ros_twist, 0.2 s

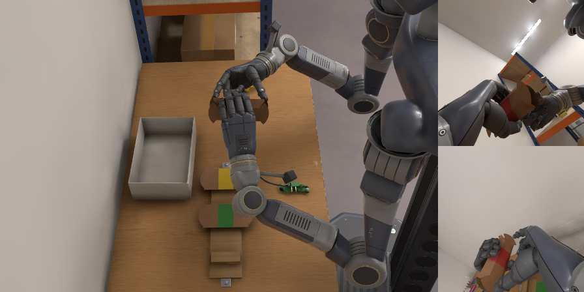R 428 12 1046, -16 99 4, 99 16 5, 72, tips 16 -13 123, 16 106 123, 7 43 74, -10 40 66, -22 39 60. L 423 46 1049, 36 -92 -18, 2 20 -98, 40, tips 16 -16 124, 21 -73 125, 4 -70 124, -13 -78 121, -27 -76 109. Base. Camera 249 951 1993, 16 -63 -76, -98 -19 -5

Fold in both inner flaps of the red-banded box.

right_twist: {linear: {x: -0.004, y: 0.069, z: -0.005}, angular: {x: -0.03, y: -0.03, z: -0.06}}
right_gripper: {position: 0.072}
right_thumb: {thumb_x: 0.000, thumb_y: 0.000, thumb_z: 0.000}
right_index: {index_x: 0.000, index_y: 0.000, index_z: 0.000}
right_middle: {middle_x: 0.000, middle_y: 0.000, middle_z: 0.000}
right_ring: {ring_x: 0.000, ring_y: 0.000, ring_z: 0.000}
right_little: {little_x: 0.000, little_y: 0.000, little_z: 0.000}
left_twist: {linear: {x: 0.000, y: 0.000, z: 0.000}, angular: {x: 0.00, y: 0.00, z: 0.00}}
left_gripper: {position: 0.026}
left_thumb: {thumb_x: 0.000, thumb_y: 0.000, thumb_z: 0.000}
left_index: {index_x: 0.000, index_y: 0.000, index_z: 0.000}
left_middle: {middle_x: 0.000, middle_y: 0.000, middle_z: 0.000}
left_ring: {ring_x: 0.000, ring_y: 0.000, ring_z: 0.000}
left_little: {little_x: 0.000, little_y: 0.000, little_z: 0.000}
cmd_vel: {linear: {x: 0.000, y: 0.000}, angular: {z: 0.00}}
